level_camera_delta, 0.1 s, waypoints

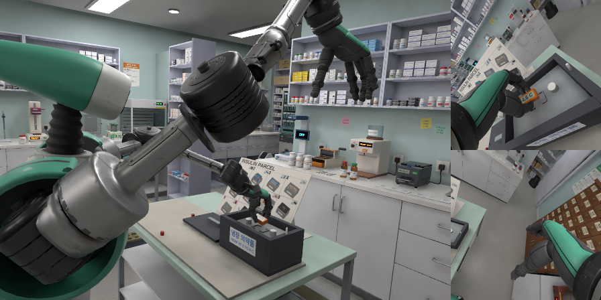R 239 -32 668, -1 100 0, 93 1 38, 96, tips 15 -12 123, 21 106 124, 4 106 125, -13 107 122, -28 104 102. L 134 377 1000, 9 97 21, -80 20 -57, 22, tips 15 -29 124, 24 -66 125, 6 -66 125, -10 -43 56, -22 -42 51. Base. Camera 523, 1 15 99, 100 -4 0

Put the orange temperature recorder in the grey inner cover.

R498498501500500499500 L503504500501499500484t500489497i499506499m500506498r500500500l501501501 B500500500
